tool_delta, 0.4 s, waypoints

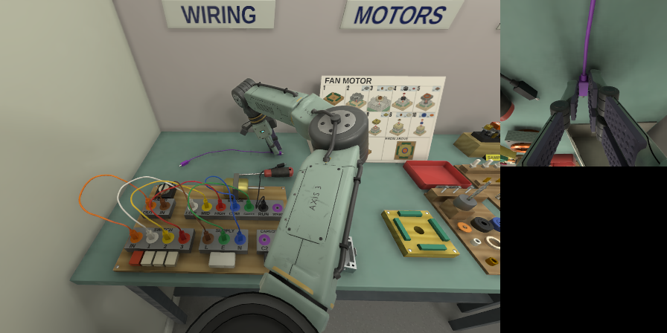R 98 478 605, 45 89 -1, 6 -2 100, 10. Base. Camera 504, 0 69 73, 100 0 0

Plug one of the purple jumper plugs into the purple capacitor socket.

R455495393503548505490 B500500500
